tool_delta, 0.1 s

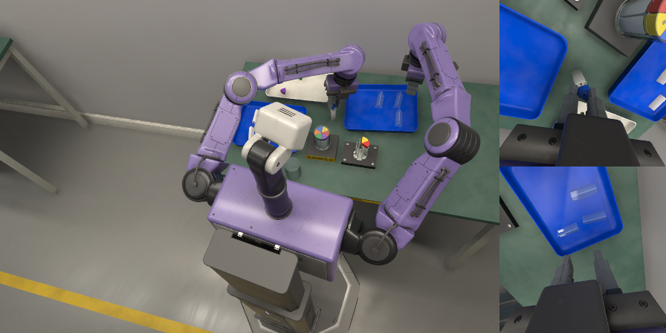R 323 1105 798, 0 100 0, 40 0 92, 34. L 82 1168 806, -22 97 -4, -97 -22 -13, 18. Base. Camera 1257, -16 88 45, 98 17 0

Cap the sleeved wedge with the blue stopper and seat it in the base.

L500499502500500501491 B500500500
